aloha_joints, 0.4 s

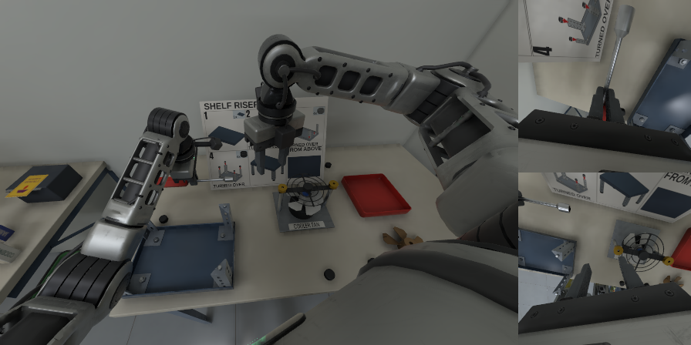R joints 87 53 -76 121 -86 101 63, 369 -192 221, 0 0 -100, 9 -100 0, 50. L joints 48 -8 -37 76 17 -110 111, 513 -9 110, 19 0 -98, -93 33 -18, 7. Torso joints 485. Base. Head -26 46. Camera 113 -35 499, 63 -30 -72, -44 -90 0
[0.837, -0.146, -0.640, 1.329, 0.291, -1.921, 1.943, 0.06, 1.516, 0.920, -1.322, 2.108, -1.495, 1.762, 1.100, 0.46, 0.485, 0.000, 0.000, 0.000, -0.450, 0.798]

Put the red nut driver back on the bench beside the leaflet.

[0.734, -0.137, -0.672, 1.232, 0.255, -1.739, 1.954, 0.00, 1.515, 0.921, -1.323, 2.109, -1.496, 1.760, 1.101, 0.46, 0.485, 0.000, 0.000, 0.000, -0.452, 0.796]
